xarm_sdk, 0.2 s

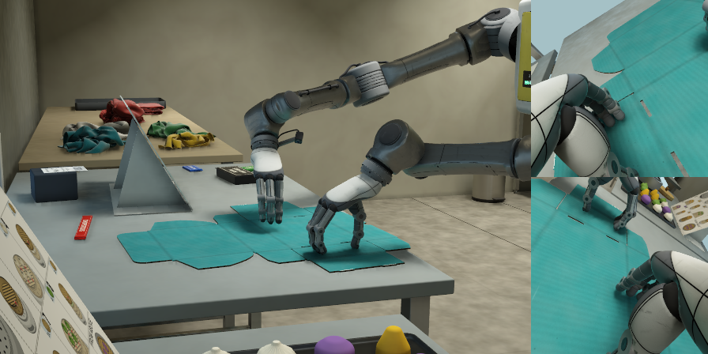R 771 -79 812, 0 3 -100, 22 97 3, 90, tips 10 -2 134, 24 103 137, 6 105 135, -11 105 131. L 712 160 799, 3 -11 -99, -100 -9 -2, 64, tips 12 -11 134, 25 -91 135, 6 -91 135, -11 -92 131. Base. Camera 1225 1448 1182, -27 -95 -18, -96 27 0
right.set_servo_cartesian([771.0, -79.2, 812.0, 178.5, -0.2, 167.0])
right.set_gripper_position(741)
right.move_thumb(9.9, -2.5, 134.0)
right.move_index(24.5, 103.2, 137.5)
right.move_middle(6.4, 105.1, 135.3)
right.move_ring(-11.3, 105.3, 131.3)
left.set_servo_cartesian([711.9, 160.3, 799.4, -178.6, -6.4, -85.0])
left.set_gripper_position(525)
left.move_thumb(12.1, -10.7, 133.9)
left.move_index(24.7, -90.8, 135.4)
left.move_middle(6.3, -91.1, 135.2)
left.move_ring(-11.1, -91.7, 131.2)
base.move(0.0, 0.0, 0.0)

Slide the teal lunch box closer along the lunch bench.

right.set_servo_cartesian([770.5, -79.4, 800.8, 178.5, 0.0, 167.0])
right.set_gripper_position(694)
right.move_thumb(10.9, 0.5, 134.0)
right.move_index(24.5, 100.2, 135.5)
right.move_middle(6.4, 100.1, 135.3)
right.move_ring(-11.3, 100.3, 131.3)
left.set_servo_cartesian([711.7, 160.8, 794.5, -178.5, -6.3, -84.9])
left.set_gripper_position(523)
left.move_thumb(11.9, -10.6, 133.9)
left.move_index(25.2, -91.0, 135.4)
left.move_middle(6.3, -91.3, 135.3)
left.move_ring(-11.2, -91.6, 131.2)
base.move(0.0, 0.2, 0.0)
